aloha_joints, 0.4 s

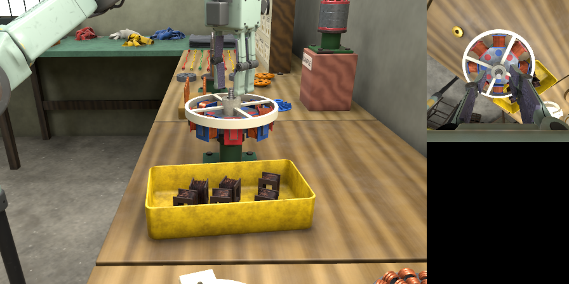R joints -73 114 73 102 63 101 -88, 658 124 172, 0 0 -100, 80 -60 0, 46. Torso joints 562. Base. Camera 708 -534 328, -12 92 -38, 99 12 -1
[-1.275, 1.988, 1.268, 1.780, 1.091, 1.755, -1.543, 0.38, 0.562, 0.000, 0.000, 0.000]

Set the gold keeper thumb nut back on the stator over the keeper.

[-1.367, 2.008, 1.225, 1.726, 1.071, 1.812, -1.613, 0.41, 0.561, 0.000, 0.000, 0.000]
